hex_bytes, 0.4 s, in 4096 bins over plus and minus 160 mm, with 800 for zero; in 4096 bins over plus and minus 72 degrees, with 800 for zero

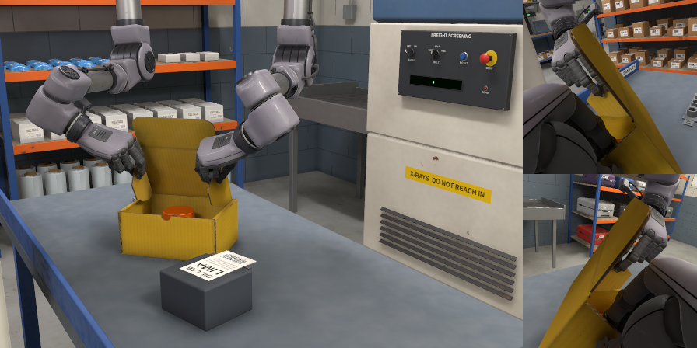R -274 332 1291, 36 86 35, 87 -19 -45, 0, tips 13 40 124, 21 51 124, 5 53 127, -12 43 55, -28 40 51. L -99 334 1241, -12 86 49, 98 19 -9, 0, tips 13 -39 123, 21 -50 124, 5 -52 127, -12 -43 55, -28 -40 51. Base. Camera 505, 0 26 97, 100 1 0

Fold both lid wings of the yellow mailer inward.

6887C58C583A99A8E9FEA80080080080080080080080080080080080080080080069383C8CB7C499F713FFF8107FB8098007F481180080B7F0800800800800800800800800800
